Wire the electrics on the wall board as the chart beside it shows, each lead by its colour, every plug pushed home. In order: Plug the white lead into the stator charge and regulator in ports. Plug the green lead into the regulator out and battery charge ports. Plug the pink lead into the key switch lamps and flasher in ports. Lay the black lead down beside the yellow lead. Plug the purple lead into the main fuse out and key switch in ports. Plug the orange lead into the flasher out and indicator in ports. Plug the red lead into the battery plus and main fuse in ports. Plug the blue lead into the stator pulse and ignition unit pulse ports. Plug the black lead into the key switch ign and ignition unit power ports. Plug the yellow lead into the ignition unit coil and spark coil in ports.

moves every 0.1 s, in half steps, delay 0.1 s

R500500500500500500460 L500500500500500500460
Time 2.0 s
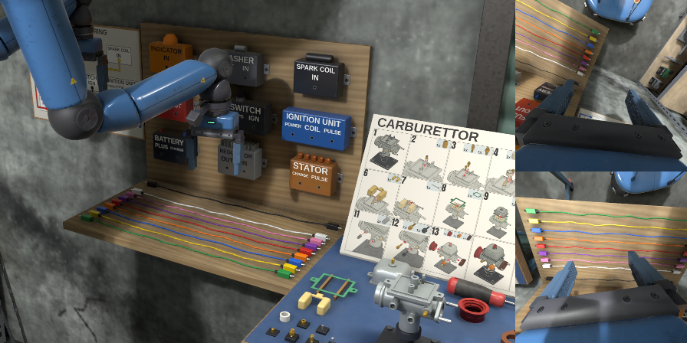C520 R479624583500600500404500527094e418577533 L396594636500600500404500527094e339560585

R493496503503500499460 L494502501504500498460
R482488505506500499460 L487502501510500495460
R470482510509500496500 L477502499517500492460
R459478512512500496500 L468502499524500489460
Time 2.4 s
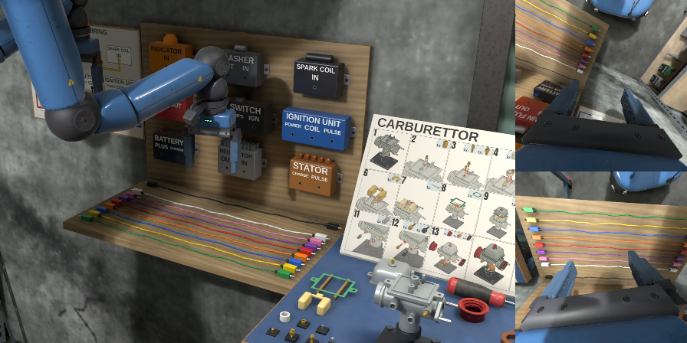C520 R477622584501600503404500527091e417578532 L395594636503600505404501527070e338562584

R449472517517500496460 L456498498526500488460
R437466521522500495460 L444492498529498488469
R426460527526500493461 L432486495532498490500
R417456530529500492500 L423480491534498491500
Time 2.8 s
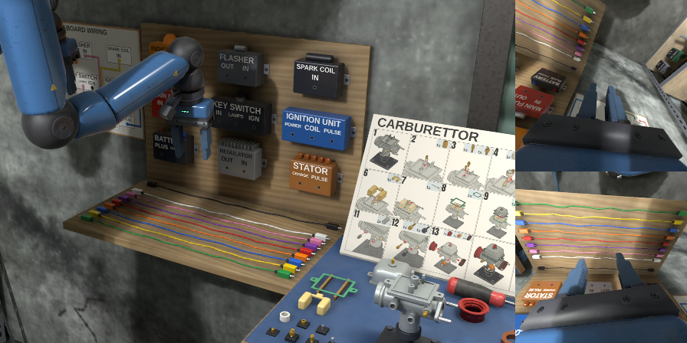C520 R464616588505598517404500527046e408579526 L384593636511596526404504527017e326571574

R413454533530500493500 L418474491536498492500
R410452533530498493500 L414472490536498492500
R408452534533498493500 L412472489536500492500
R408452534533500493500 L412470489535500494500
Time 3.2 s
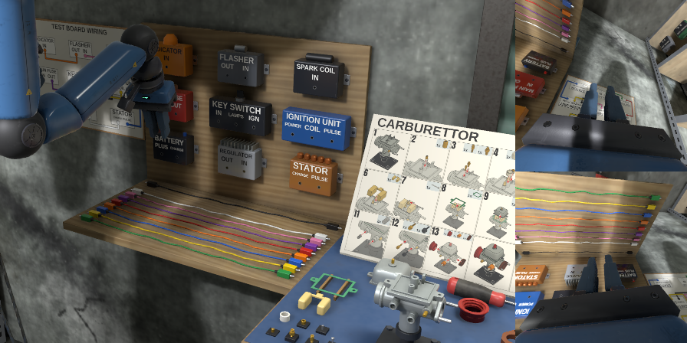C520 R445605596511592538404501526016e397580514 L366587634517585550404504527017e309579559

R409454535533500493500 L414470490535498494500
R411456536533500493500 L414472490535498494500
R418458533530500493500 L420474492532498494500
R427462529526500493500 L429476493529498495500
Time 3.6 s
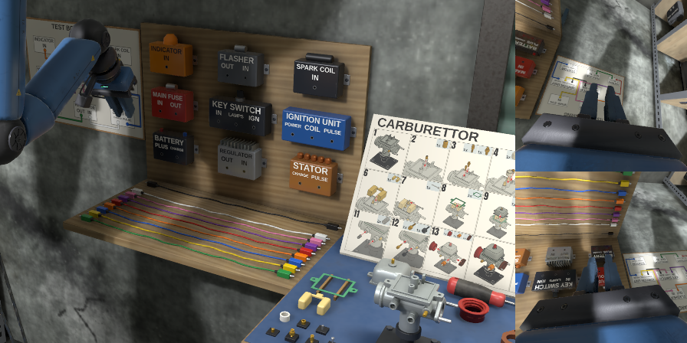C520 R425595603517579559404500527016e394577498 L346581631521568570404502527017e290579540

R439470525523498493500 L441482496524500496500
R450476523519498496500 L451486495521500497500
R466484516514500497500 L469490497514498497500
L487496499
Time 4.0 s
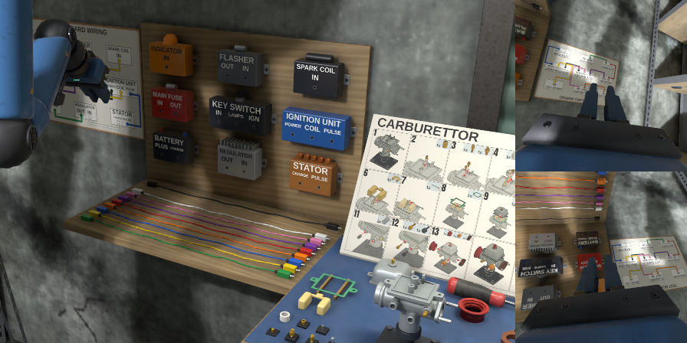C520 R413589608520568571404500527016e400576492 L334577630523554581404500527017e279575522

L497498501502500501500
R502500501 L501500503
hold
hold
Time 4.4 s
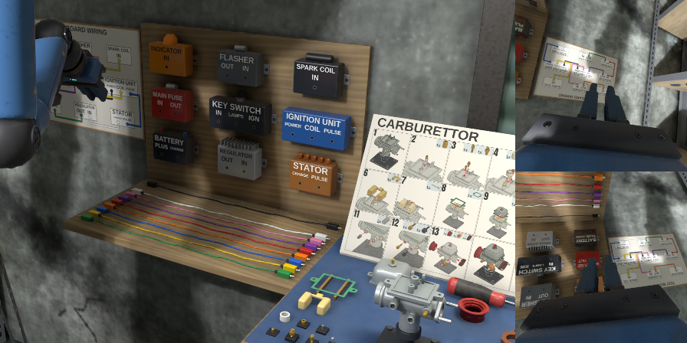C520 R412588609520567572404500527016e401576491 L334577630523553582404500527017e279574520

B500497499
B501490495
B501481490
B502472486
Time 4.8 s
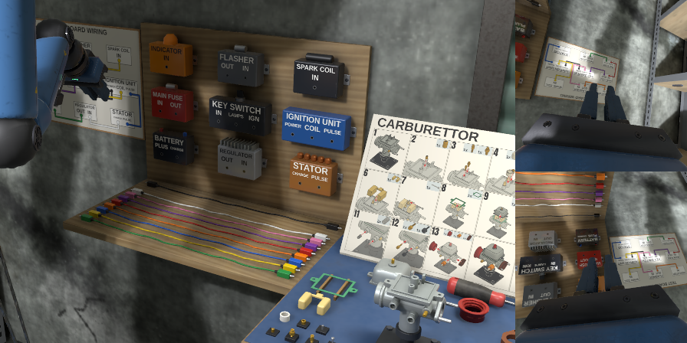C520 R414588607521567571404501528016e403576490 L336577630524553581404500528017e280574520

B502464482
B502456478
B502451475
B503448473
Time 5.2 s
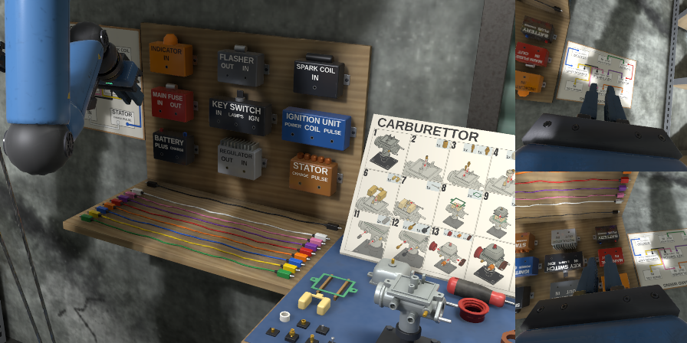C520 R437588599525567570406500534016e416576484 L361577626528553580406500533017e296574520

B503446472
L498500499 B502445472
B502447473
B502450474
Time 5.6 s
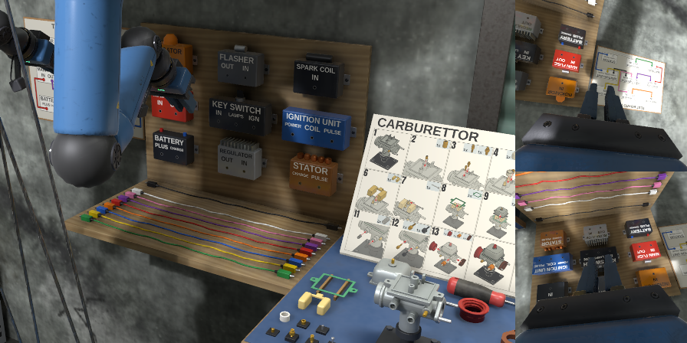C520 R468588585531567568409500541016e437576472 L394577619535553577409500541017e319574519

B502455476
B502461480
B502468484
B502477488
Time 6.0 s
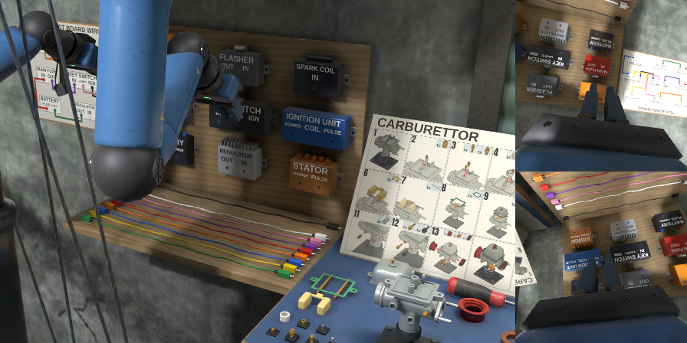C520 R491589572535567566412500547016e453576461 L420577610540553575412499547017e339574516

B501487493
hold
hold
hold
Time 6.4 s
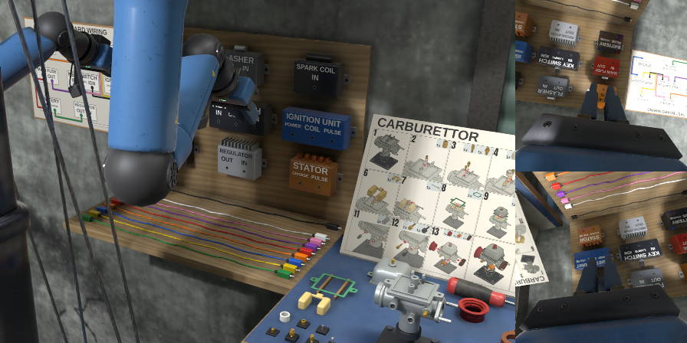C520 R497589568536567565413500549016e458576457 L426577608541553574413500549017e346574514

hold
hold
hold
R503502499 L503502499
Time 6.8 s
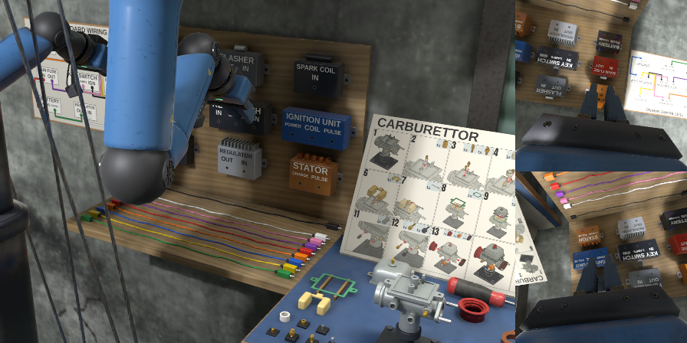C520 R496588569537567565413500549016e458576457 L425577608541553574413500549017e346574514

R500510500e500510500 L500510500e500510500
R497524501e500526500 L497524501e500526500
R497538501e500538500 L497538501e500538500
R500548500e499540497 L500548500e497540497
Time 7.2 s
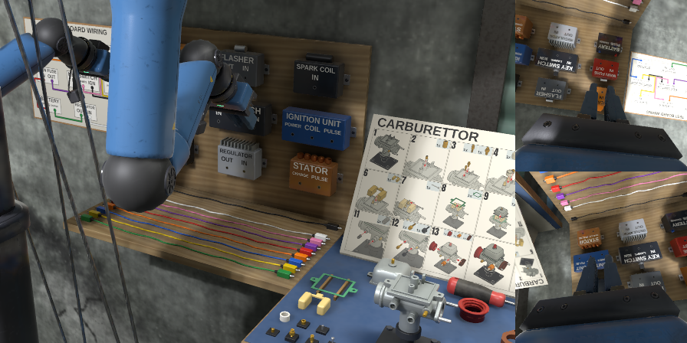C520 R496592569537567565413500549016e458578457 L425581608541553574413500549017e346576514

R501550498e499540496 L502550501e497540497
R501544498e501540498 L503544499e499540497
R500538500e500542500 L501538498e500540500
R500538500e499542502 L498538499e500540500
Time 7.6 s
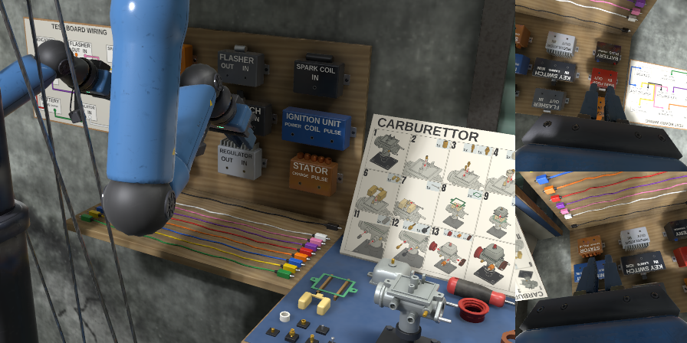C520 R496603568537567565413500549016e458587456 L426591608541553574413500549017e345585514

R499538502e499542502 L497540501e500542500
R499538502e499542502 L499540502e502542501
R500538500e500540500 L500540500e502542501
R501534498e501542503 L501532498e501542503
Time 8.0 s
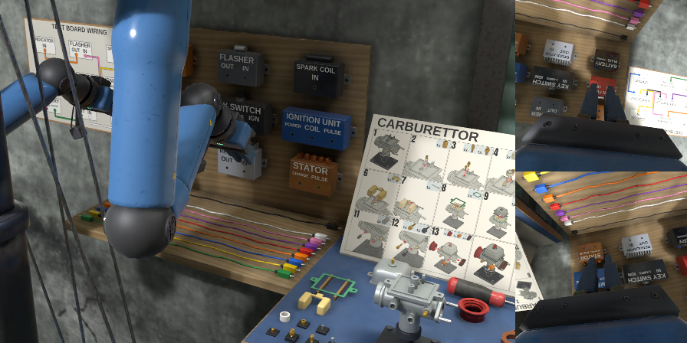C520 R496612569537567565413500549016e458596457 L425600608541553574413500549017e345594514

R501520498e501534504 L501518498e503534503
hold
hold
hold
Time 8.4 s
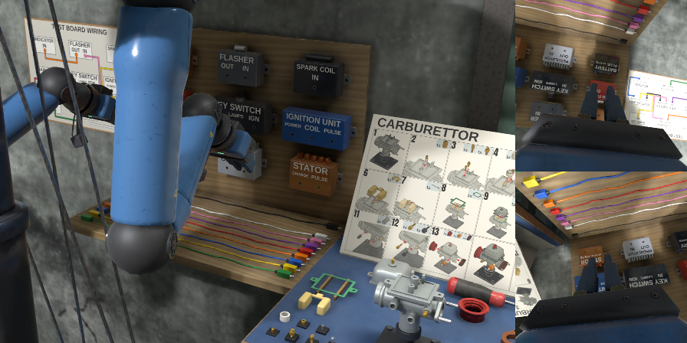C520 R496615569537567565413500549016e458603457 L425603608541553574413500549017e346601515

R500502500 L500502500
hold
E507500
E529499
E561499
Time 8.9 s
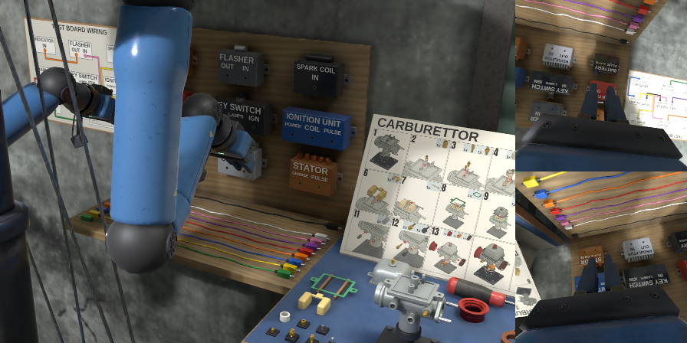C520 R496615569537567565413500549016e458603457 L425604608541553574413500549017e346601515

E593498
E614497
E618497
E604498
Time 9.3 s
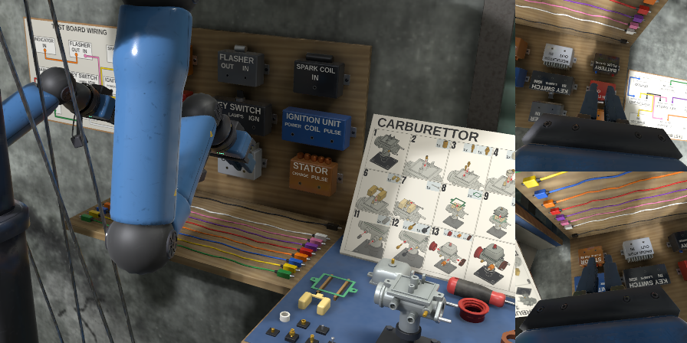C520 R496615569537567565413500549016e458603457 L425604608541553574413500549017e346601515

E574498
hold
hold
hold
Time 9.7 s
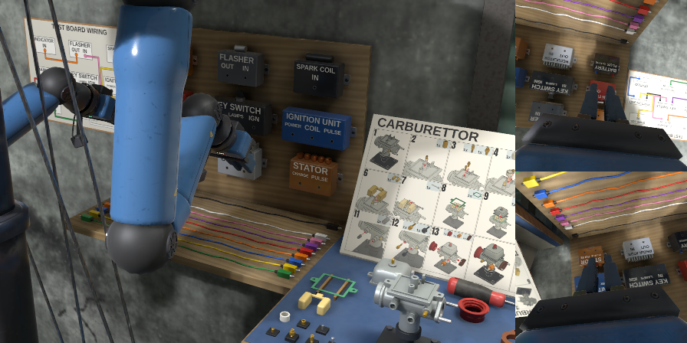C520 R496615569537567565413500549016e458603457 L425604608541553574413500549017e346601515

hold
hold
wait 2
R505504502500506500500 L498506505498494501500
R511508503500514500500 L499512510498486501500
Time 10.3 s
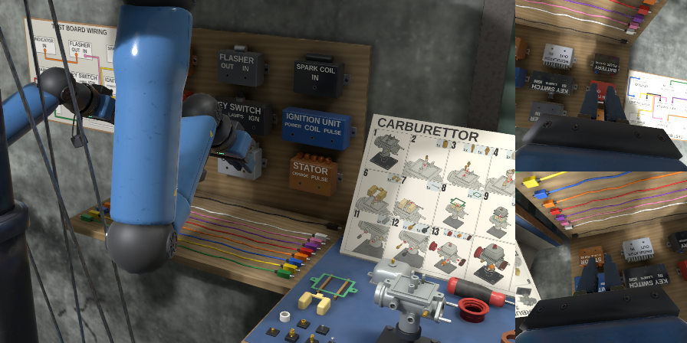C520 R496615569537567565413500549016e458603457 L425604608541553574413500549017e346601515

R517512506498518501500 L500516516498482501500
R521514509498522501500 L499520519497478502500
R524518510498528501500 L499526523494472501500
R527520508497530502500 L500528525494468501500
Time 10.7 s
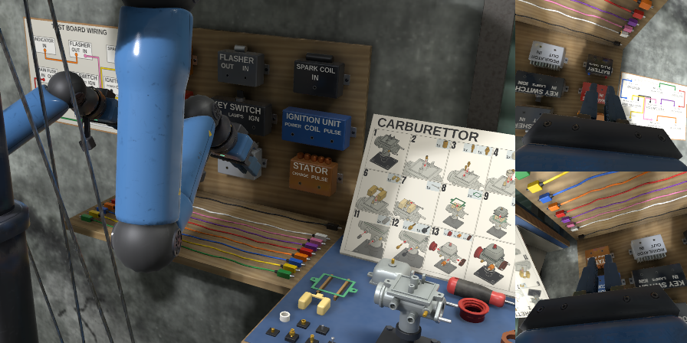C520 R500618570544568559420500560016e460604461 L425607611531555578407500537017e348603519

R530522508497534504500 L500530528492466502500
R531522510499536503500 L500532528492466502500
R532522512498536501500 L500532528494464501500
R534522511497536502500 L499532531494464501500
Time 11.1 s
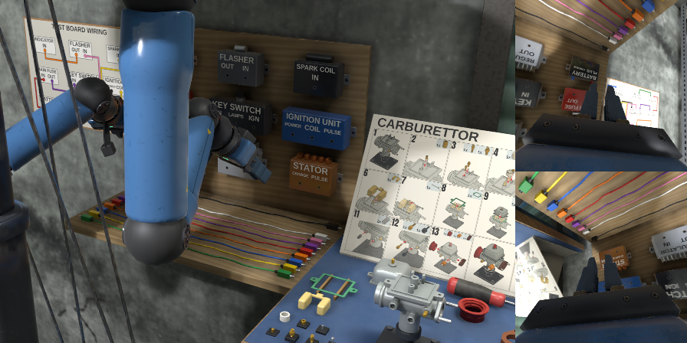C520 R506623572556569545438500578016e462606470 L425614617510559580401500513017e357606528

R534522511497536504500 L499532531493464499500
R534522511499536503500 L499532531493464499500
R534522511499536503500 L499532531492464498500
R535522513499536503500 L500530532492464498500
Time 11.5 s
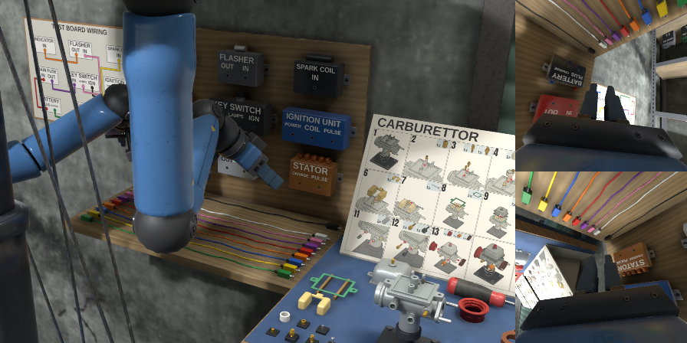C520 R514628574565571527461500592016e464607482 L425621624488563577401500485017e369607536

R535522513499536503500 L500532532492464498500
R535524513500534504500 L500532532492466498500
R535524513500534504500 L498532533494466497500
R536524512500536504500 L498532533494464497500
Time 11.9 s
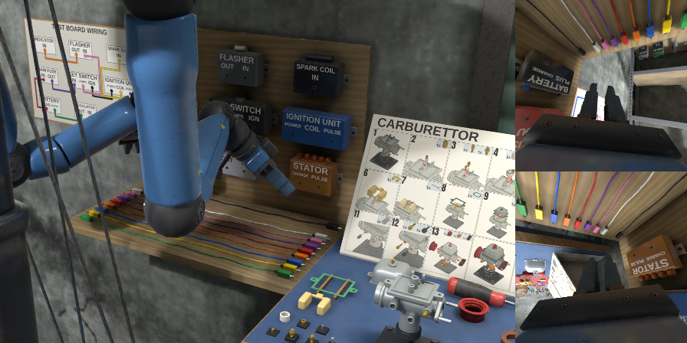C520 R521633577568573509488500599016e466606495 L425628631470568567409500459017e380606544

R535524513499536503500 L500534532494464497500
R535524513499536503500 L500534532494464497500
R537526513500534504500 L498536533494464494500
R537530513502534503500 L498538533494466494500
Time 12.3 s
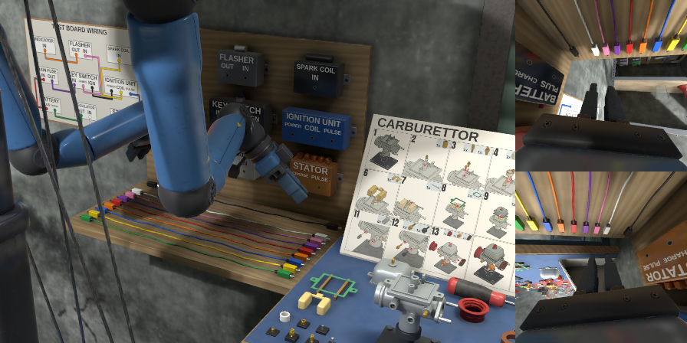C520 R529639580566574489515500599016e471603509 L424636639454571553424500435017e391603555

R535532513502534503500 L498542533494468494500
R531536510502532503500 L499544531497470495500
R527542508501526502500 L499550526497474495500
R522546506501520502500 L499552519497480495500
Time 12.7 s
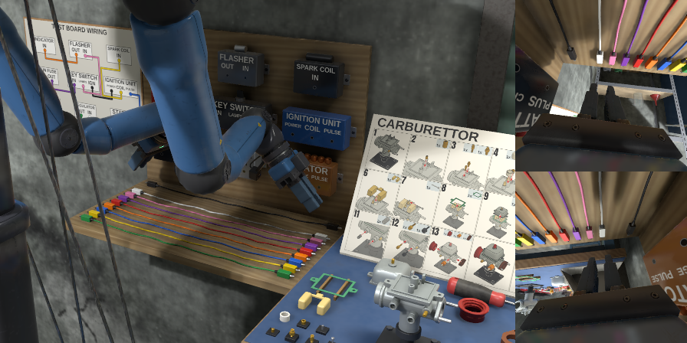C520 R537646583559576474540500591016e477598522 L424645646446575538443500418017e400597567

R512546505501510502500 L499550510
R503540501 L501542502499496498500
R497524499 L499524498
L499506498
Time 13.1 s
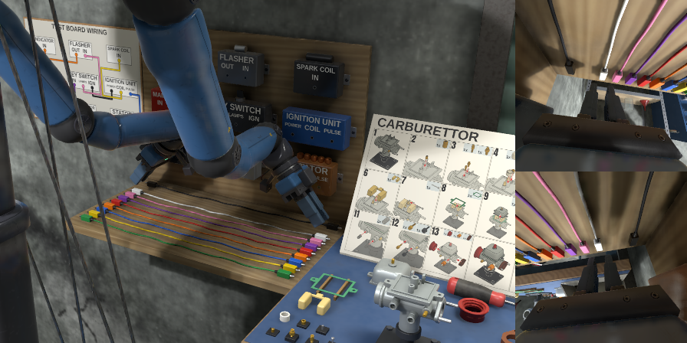C520 R540656583556576468549500587016e481593529 L424656649444577531451499413017e404592574

L500498500502502499500
hold
L500500500
R502502499 L500502500
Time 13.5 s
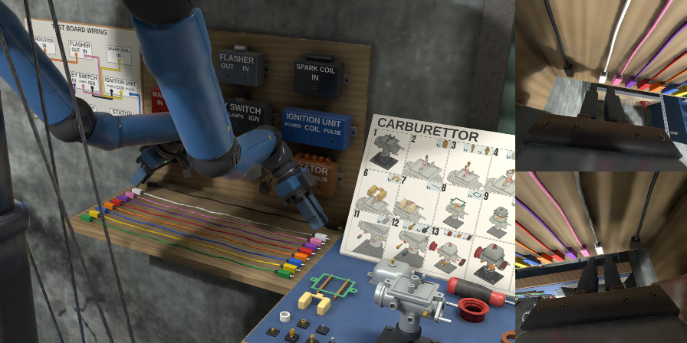C520 R540657584556577469549500587016e481593529 L424657649444577532451500413017e404592573

R501514497500502500500 L502514499500502500500
R501526497 L502526499500504500500
R501528497 L502528499
R499524498 L500524500
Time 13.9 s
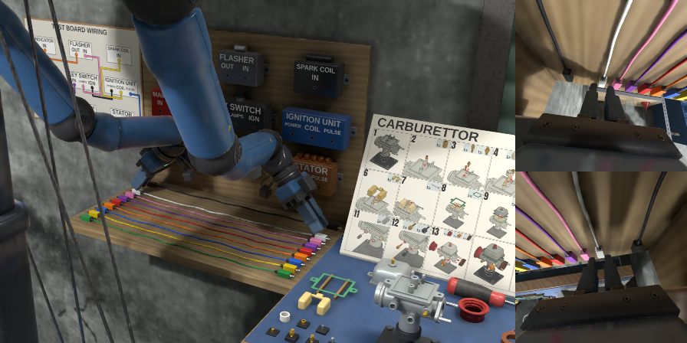C520 R540660583556576468549500587016e481593530 L424660649444577532450500414017e404592574

R500514500 L500514500
hold
hold
R499498498501500502484 L499498498500500500483
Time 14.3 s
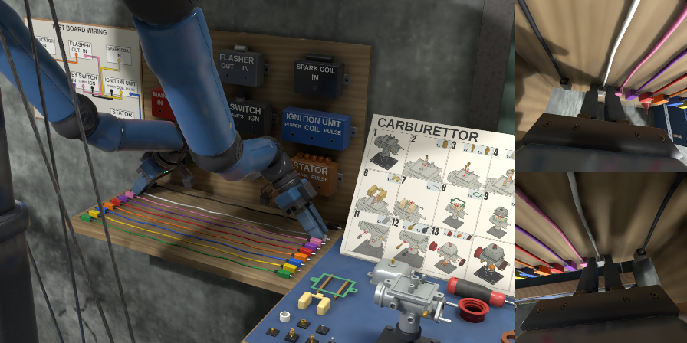C520 R541664583556576468549500587016e482592531 L424664649445577533449500414017e406591575

hold
hold
hold
hold
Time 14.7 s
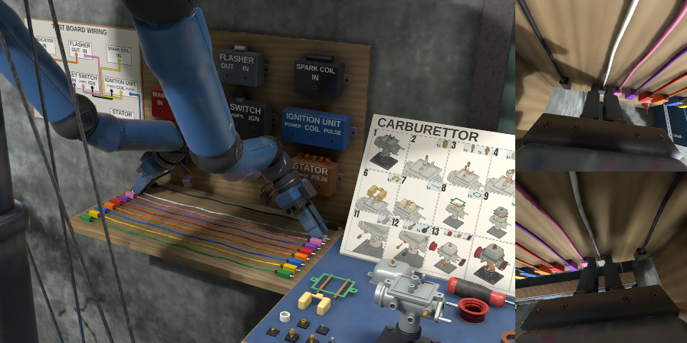C520 R540664583555577468549500587016e482592531 L424664649445577533449500414012e405591575

R498500501
hold
hold
hold
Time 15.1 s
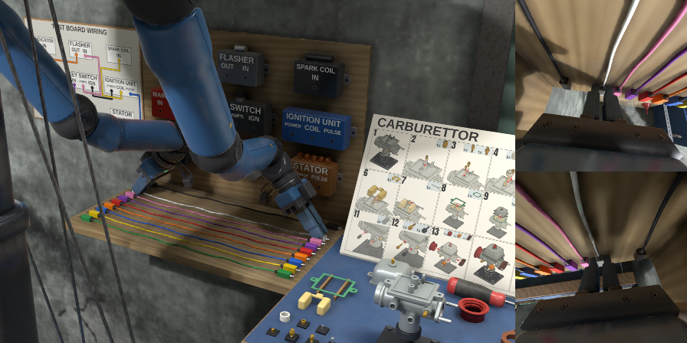C520 R540664583555577468549500587012e482592531 L424664649445577533449500414012e405591575

hold
R500480500 L500482500
R500460500 L500460500
R499444498 L501444497500502500500
R498436497499496498500 L503436494500504500500
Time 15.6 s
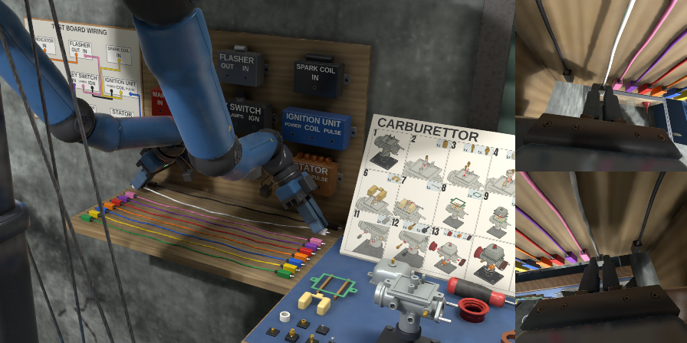C520 R540658583555577469549500587012e481593529 L424658649445577533449500414012e404592573

R494432494499486498500 L512432484500514500500
R488434491499476498500 L522432474499524503500
R485442490500470500500 L530440463499530503500
R484450488500466500500 L535450460501534502500
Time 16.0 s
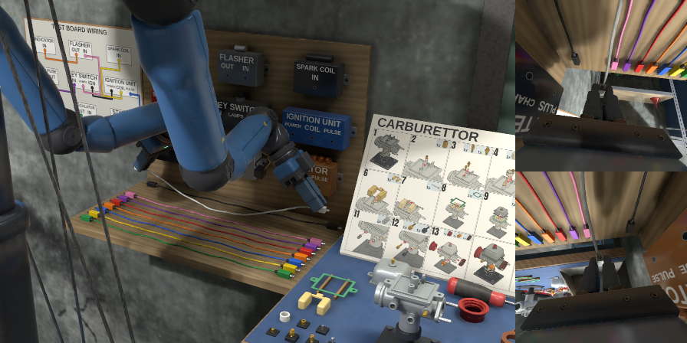C520 R538644582559577476537500593012e478598522 L428644645450577539438500421012e400596567

R482458489499464498500 L535458460501536502500
R481462490499464498500 L535462460500536500500
R479466491500464500500 L537468459500534500500
R479470491500464500500 L538472458500534500500
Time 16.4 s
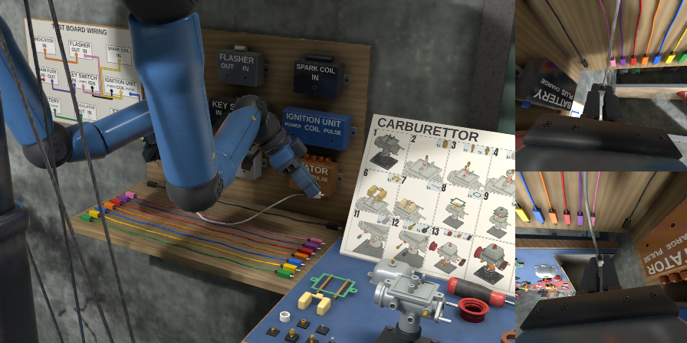C520 R534634580564577493511500599012e473603511 L435634636462577552419500441012e396601557

R480472493499464498500 L541472459500536500500
R478476494500464500500 L543474458500536500500
R475478493500464500500 L544478457500536500500
R476478495500464500500 L544480457500534500500
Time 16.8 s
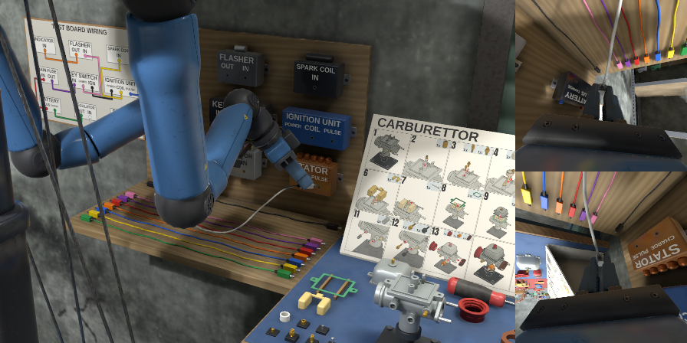C520 R529629578563577511483500599012e469605500 L444629626477577560406500465012e392603551

R476480498500464500500 L544480457500534500500
R476482498500464500500 L544482457500536500500
R476484498500464500500 L546484456500536500500
R474484499500464500500 L547484457500536500500
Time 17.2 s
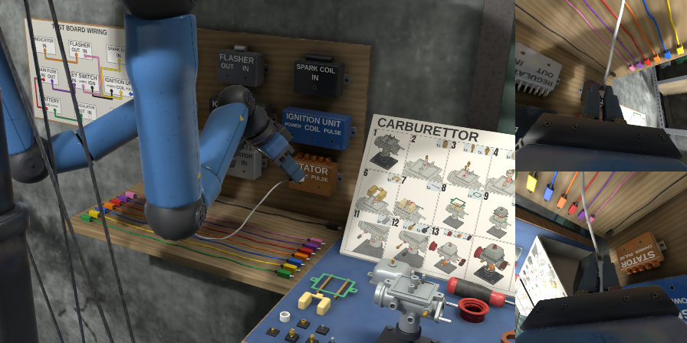C520 R524624578558577528457500590012e467607491 L454624616494576564400500491012e390604546

R474484499500464500500 L548484459500536500500
R477486499500464500500 L548484459500534500500
R478488501500464500500 L548488459500534500500
R477488504500464500500 L550490463499536498500
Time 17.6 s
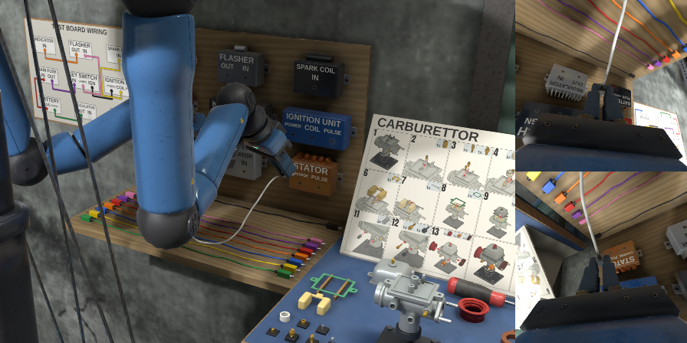C520 R519621578548577543434500575012e464607484 L465621607511576564402499518012e389605544

R480492509500464500500 L552494466499536498500
R485502513500466500500 L554502474500534500500
R498528529500472500500 L554526497500528500500
R512552546500480500500 L552550523500520500500
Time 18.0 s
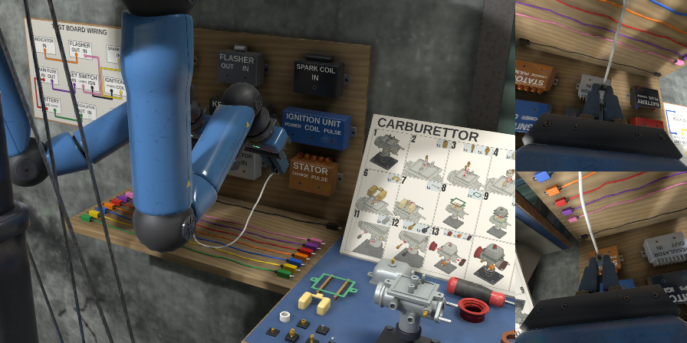C520 R515621580535577554416500555012e463607482 L477621601527576559410499543012e389605543

R524564555 L545564543500510500500
R529564555500498500500 L536566551
R528556551 L527558552
R525544545 L523544549499500498500
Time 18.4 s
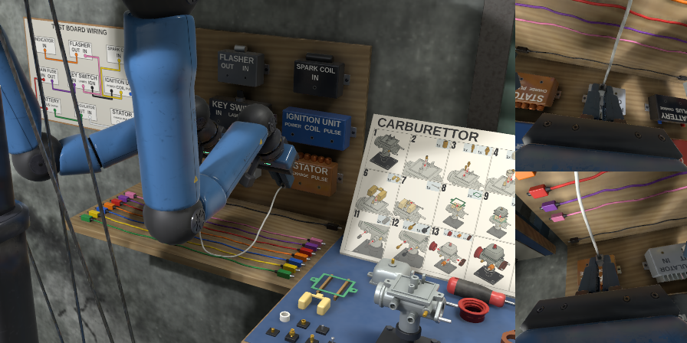C520 R520635592531577555413500549012e466607488 L486635610531576557413499549012e394603546

R524526542501500502500 L522526543
R520510535 L518512536
R512502521 L510504522
R504500507
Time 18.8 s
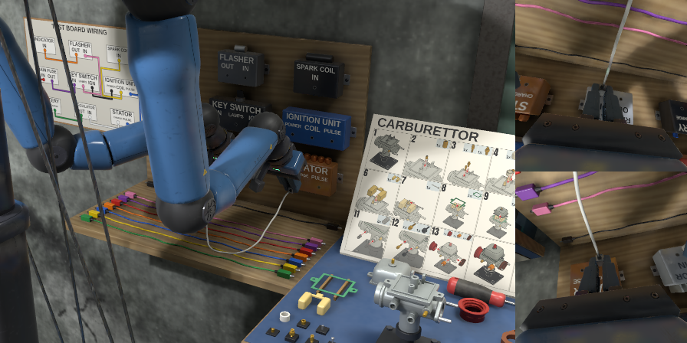C520 R525640600531577556413499549012e470606496 L491640619531577556413500549012e400601551

L498498501
hold
hold
hold
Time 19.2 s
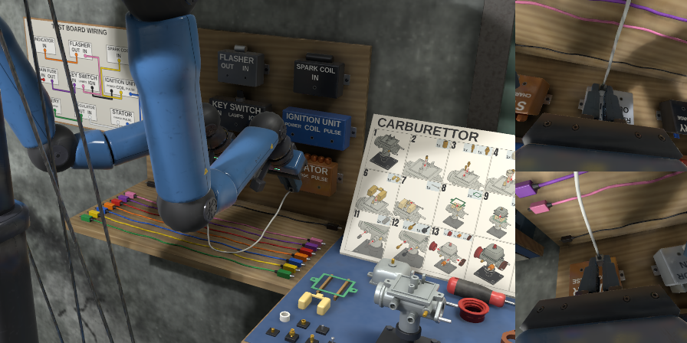C520 R525640600531577556413499549012e471606497 L491640619531576556413500549012e400601551

R503500510499500498500 L505500509
R507500517 L507498517
R508498518 L508498518
R510498517 L510500517
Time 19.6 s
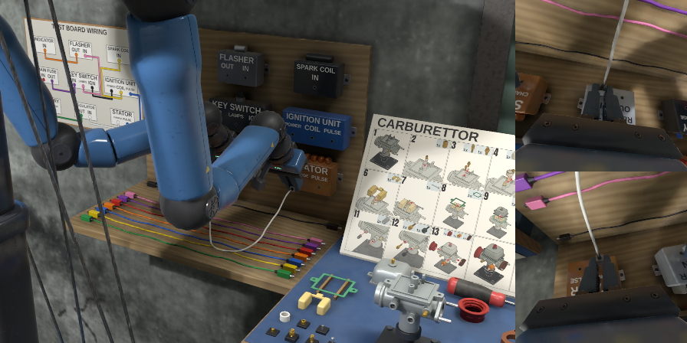C520 R526640603532577555413500549012e472605499 L492640621531576556413500549012e402600552

R510500517 L510500517
R512502521 L512502521
R514504524 L514504524
R515506526 L516506528
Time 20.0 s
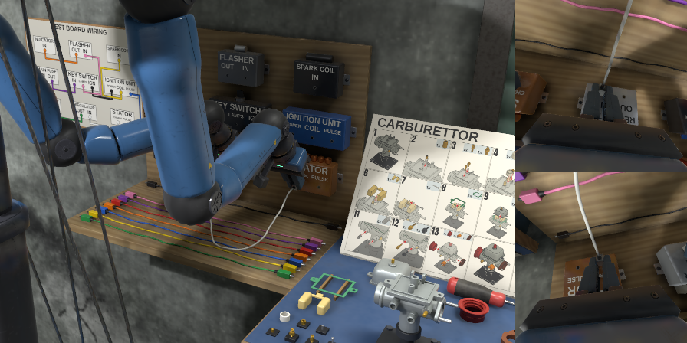C520 R527640605531578555413500549012e473605502 L493640623531577556413500549012e404598554

R514506524 L515506526
R510506517
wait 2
R505504509 L505504509
R500502500 L500500500
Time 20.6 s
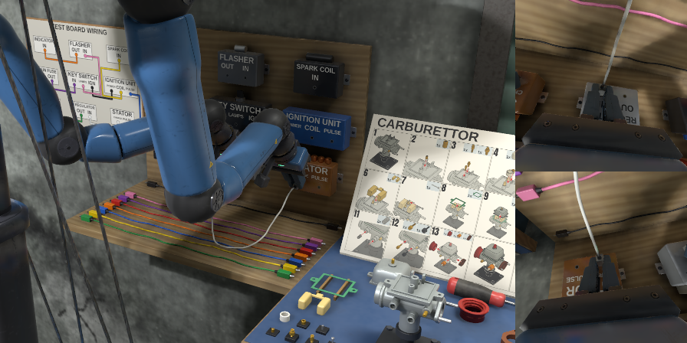C520 R527640606531578555413501549012e474604504 L493640624531577555413500549012e405598555

R499500498 L499500498
R499500498
L500500500
hold
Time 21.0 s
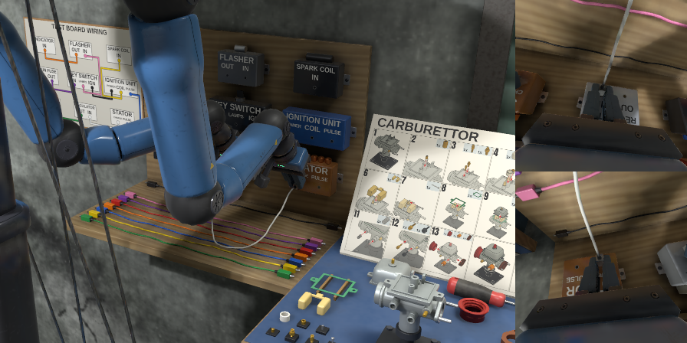C520 R527640606531577555413500549012e473605502 L493640624531577556413500549012e404599554

R500500500500500500510 L500500500500500500510
R499500498500500500509 L500500500500500500509
R499500498
L499500498
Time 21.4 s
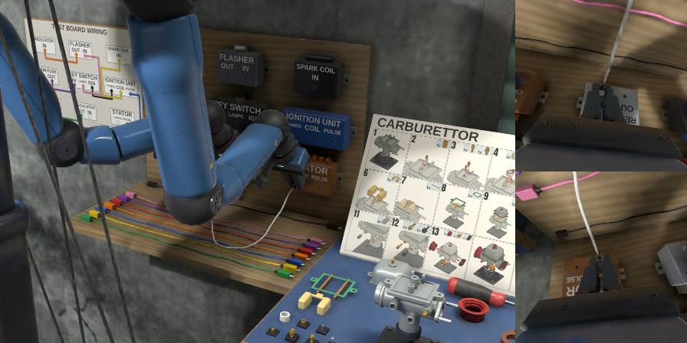C520 R527640606532577556413500549012e473605502 L493640624531576556413500549012e404599554

hold
hold
R499498498 L498498497
R491492484 L491492484
